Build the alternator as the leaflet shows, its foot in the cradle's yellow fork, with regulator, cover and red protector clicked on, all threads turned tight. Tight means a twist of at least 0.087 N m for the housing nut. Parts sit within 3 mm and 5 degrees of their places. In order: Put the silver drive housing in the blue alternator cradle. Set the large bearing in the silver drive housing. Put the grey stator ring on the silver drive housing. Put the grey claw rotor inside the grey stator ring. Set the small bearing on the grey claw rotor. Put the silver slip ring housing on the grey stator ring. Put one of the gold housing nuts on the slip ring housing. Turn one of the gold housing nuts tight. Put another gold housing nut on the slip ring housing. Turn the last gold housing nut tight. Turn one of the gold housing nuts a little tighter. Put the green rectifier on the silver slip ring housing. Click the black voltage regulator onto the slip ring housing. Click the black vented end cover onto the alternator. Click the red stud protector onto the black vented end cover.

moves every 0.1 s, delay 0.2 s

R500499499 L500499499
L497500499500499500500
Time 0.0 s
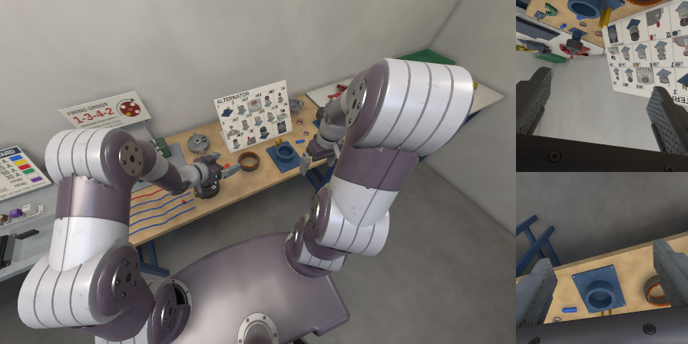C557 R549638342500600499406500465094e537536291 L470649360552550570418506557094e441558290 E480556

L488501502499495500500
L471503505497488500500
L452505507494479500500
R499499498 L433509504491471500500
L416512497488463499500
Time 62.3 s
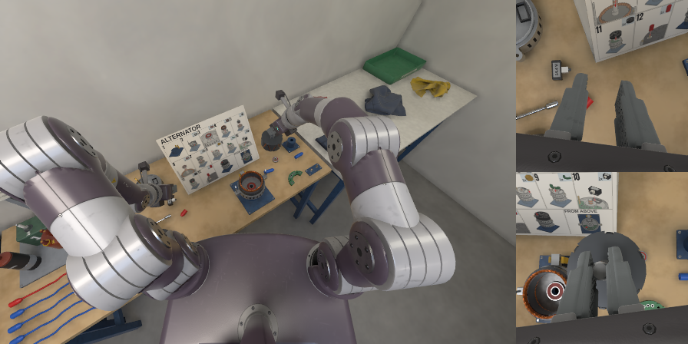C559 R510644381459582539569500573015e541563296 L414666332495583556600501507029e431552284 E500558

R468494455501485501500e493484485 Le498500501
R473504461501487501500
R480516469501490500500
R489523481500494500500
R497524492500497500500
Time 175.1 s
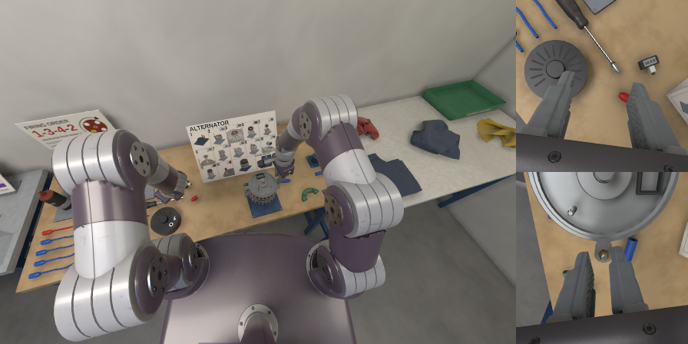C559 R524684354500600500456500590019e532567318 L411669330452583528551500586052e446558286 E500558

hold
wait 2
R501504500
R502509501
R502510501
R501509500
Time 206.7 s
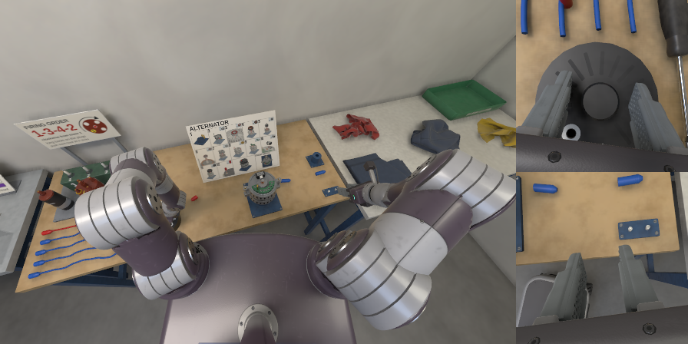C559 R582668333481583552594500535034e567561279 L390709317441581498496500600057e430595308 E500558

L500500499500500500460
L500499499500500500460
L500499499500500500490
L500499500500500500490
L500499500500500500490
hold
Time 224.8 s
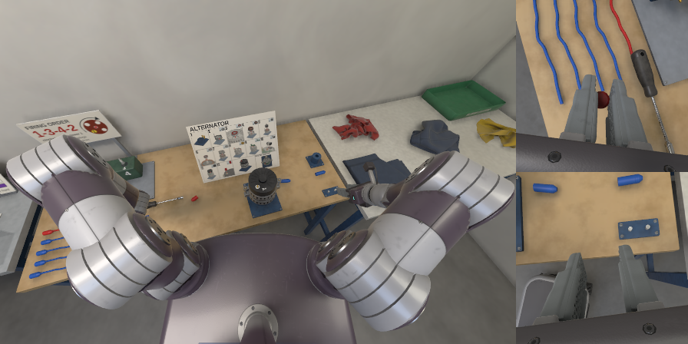C559 R582669333481583552594500535034e567562279 L379670310439578514523500597015e432559285 E500558

L543498525500519499500
L543500524500519499500
L543500524501520499500
L543500524501520499500
L543500523500520499500
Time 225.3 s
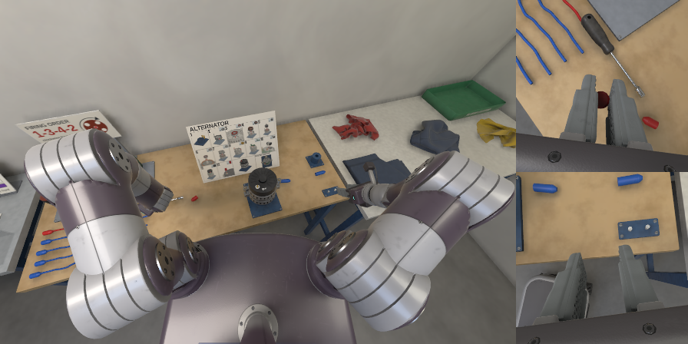C559 R582669333481583552594500535034e566562279 L400668321446578531551501586015e441557285 E500558

L543500522500520499500
L544499521501519499500
L545499518501519499500
L546500515500520499500
L548500511500520499500
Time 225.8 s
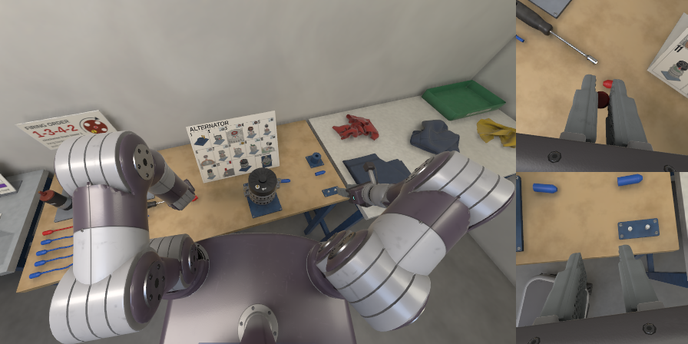C559 R582669333481583552594500535034e566562279 L423668334460578548577501564015e449557285 E500558

L549500509501520499500
L549499507501520499500
L551499506500520499500
L553499506500520499500
L554500506500520499500
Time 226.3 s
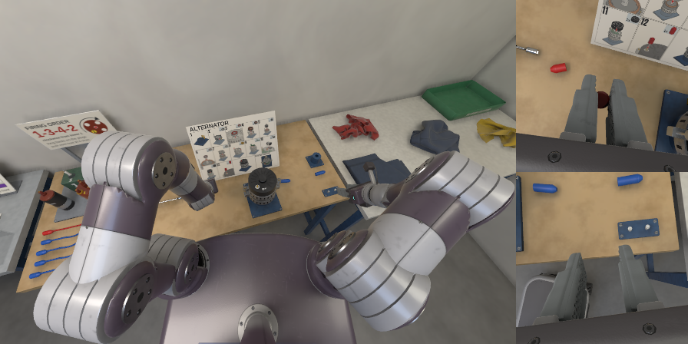C559 R582669333481583552594500535034e566562279 L450668340481577560595501530015e458557285 E500558

L556500505500519499500
L557500505500519499500
L558500504500519499500
L556499504500518499500
L548501504500515499500
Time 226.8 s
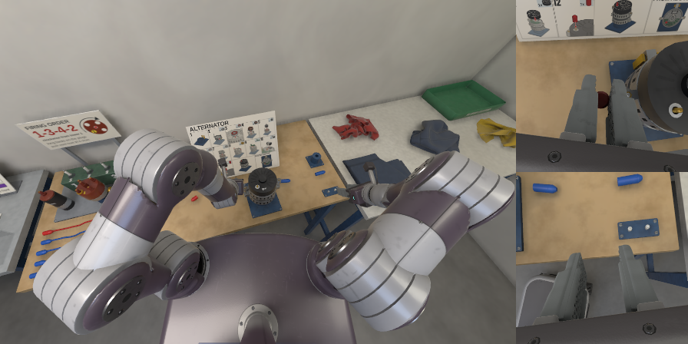C559 R582669333481583552594500535034e566562279 L480668343502577563600501496015e468559286 E500558

L537504502500511499500
L521502501500507499500
hold
L500499499
hold
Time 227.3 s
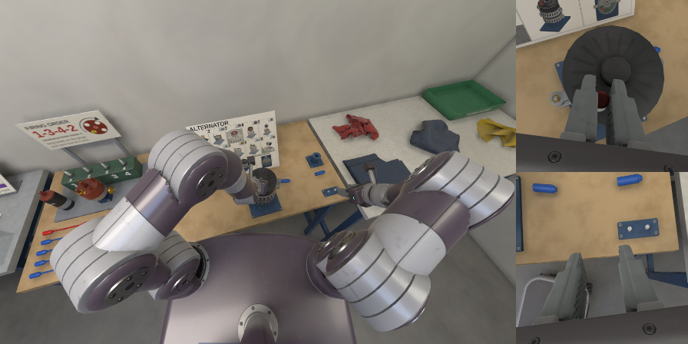C559 R582669333480583552594500535034e566562279 L499669345514577562597500477015e473561288 E500558

hold
hold
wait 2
L498500499
hold
hold
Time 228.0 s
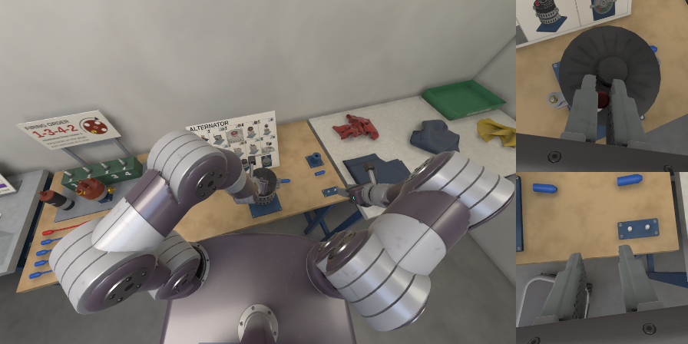C559 R582669333480583552594500535034e566562279 L499669345515577562597500476015e473561288 E500558

hold
L500504499
L500508499
L499509499
L499508499
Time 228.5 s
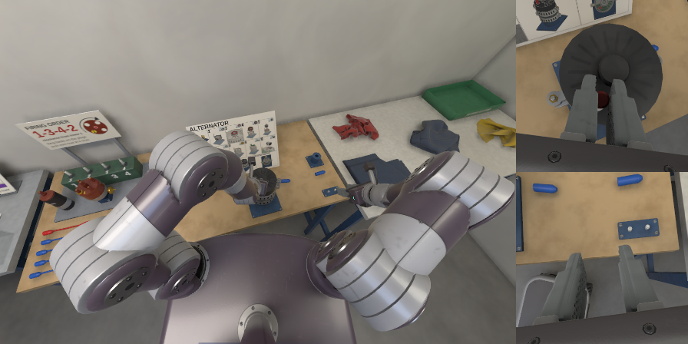C559 R582669333480583552594500535034e566562279 L499671345515577562597500476015e474562288 E500558

L499506499
hold
hold
L500500500500500500500
hold
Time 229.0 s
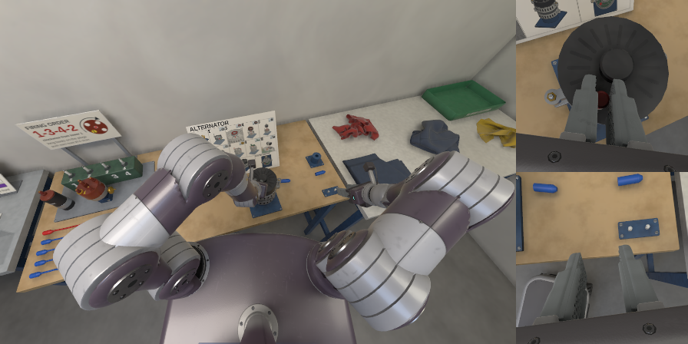C559 R582669333480583552594500535034e566562279 L499674344515577562597500476015e475565289 E500558

hold
hold
L499499500
L499501500
L499505499
L499508499
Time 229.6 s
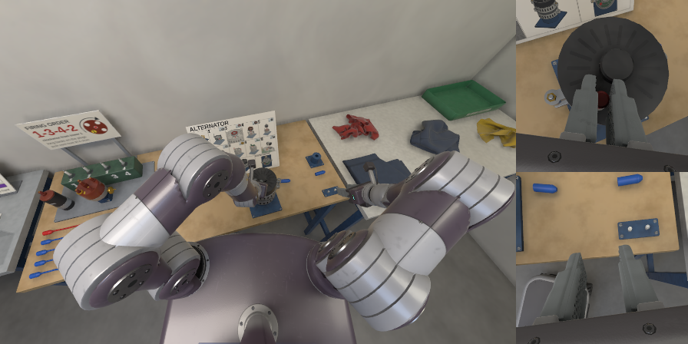C559 R582669333480583552594500535034e566562279 L499674345515577562597500476015e475565289 E500558

L499511499
L500512500
hold
hold
L500505500
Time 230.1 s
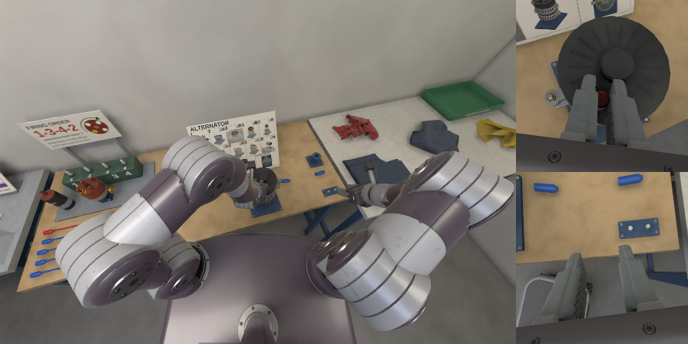C558 R582669333481583552594500535034e567562280 L499674346515575564597500476015e476566291 E500558

L500500500
L500498500
hold
hold
hold
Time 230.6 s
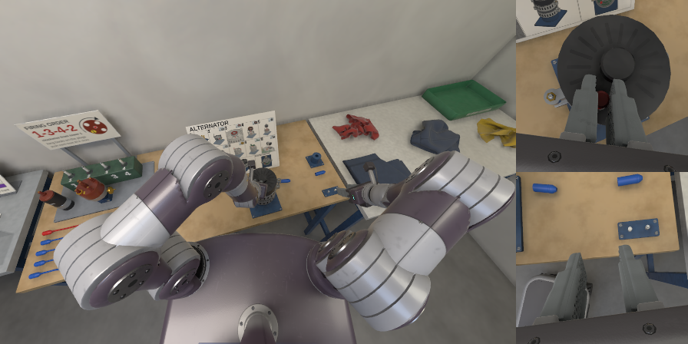C559 R582669333480583552594500535034e566562279 L499674344515577562597500476015e475565289 E500558

hold
L500498500500500500510
hold
hold
hold
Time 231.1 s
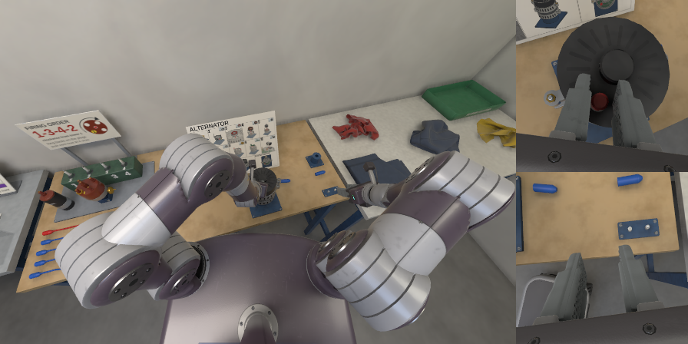C559 R582669333480583552594500535034e566562279 L499674345515577562597501476025e475565290 E500558

hold
hold
hold
L498500499
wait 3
L494489499500499499500
L485480498500496499500
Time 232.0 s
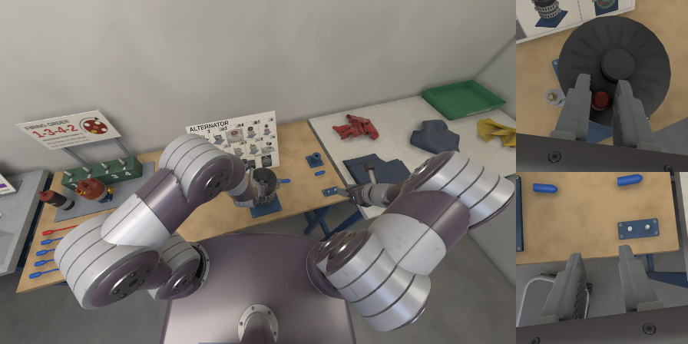C559 R582669333480583552594500535034e566562279 L499674345515577562597501476025e475565289 E500558

L468484496499490500500
L450494493498484501500
L441499493498482500500
L440500493499481500500
L441500492498480501500
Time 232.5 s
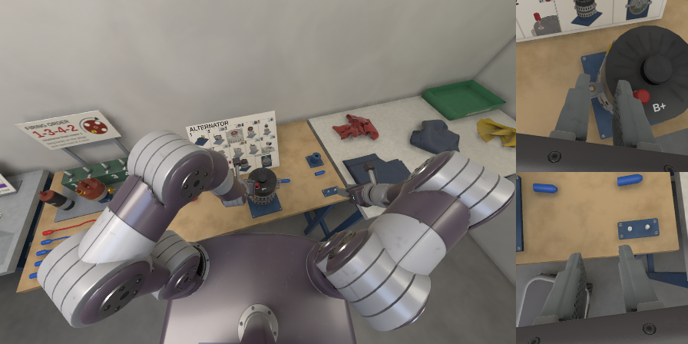C559 R582669333480583552594500535034e566562279 L480668342503578562600499496025e466559285 E500558

L442500491498480501500
L444500491498480501500
L445500492499480500500
L447500493499479500500
L449500492499479501500
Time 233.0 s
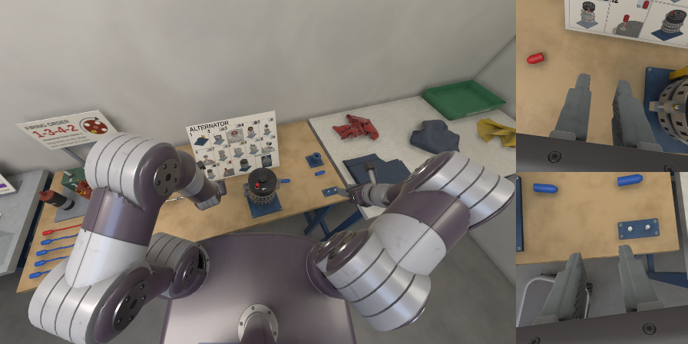C559 R582669333480583552594500535034e566562279 L450669338483581557595499530025e456557284 E500558

L451500492498480501500
L451500492498480500500
L452500492499480500500
L453500492499480500500
L459500492499483500500
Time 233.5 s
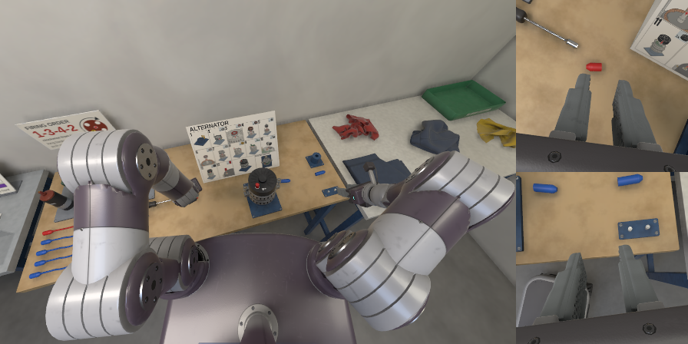C559 R582669333480583552594500535034e566562279 L424669334465582545578499562025e448556286 E500558

L468500494499486501500
L482500496499492501500
hold
hold
hold
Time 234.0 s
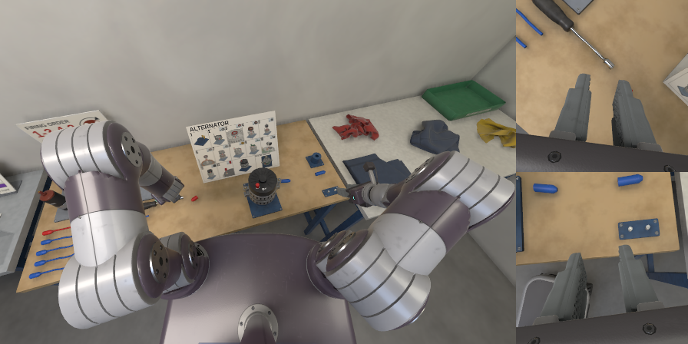C559 R582669333481583552594500535034e567562279 L411669331458583536565500576025e443556288 E500558

hold
hold
L500500500
hold
hold
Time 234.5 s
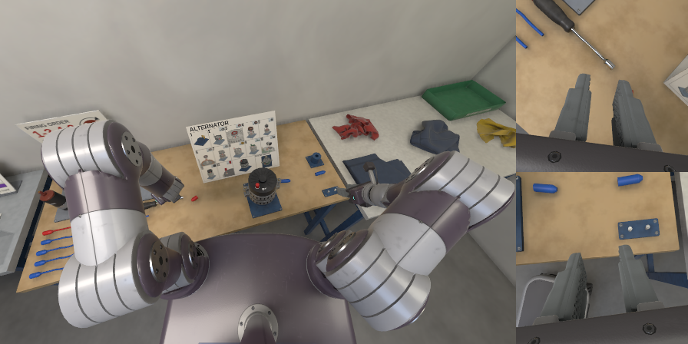C559 R582669333481583552594500535034e566562279 L411669331457583536565500576025e443556289 E500558

hold
hold
hold
hold
hold
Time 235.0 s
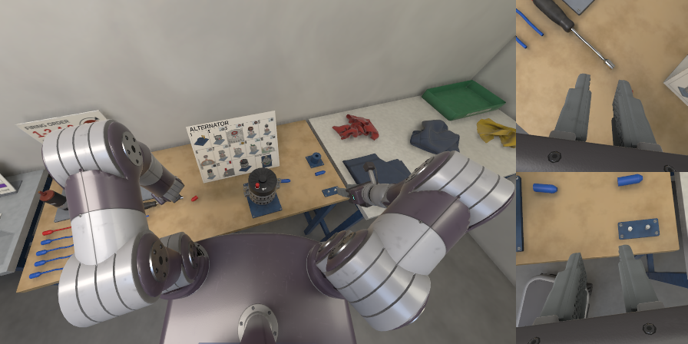C559 R582669333481583552594500535034e566562279 L411669331457583536565500576025e443556289 E500558

done
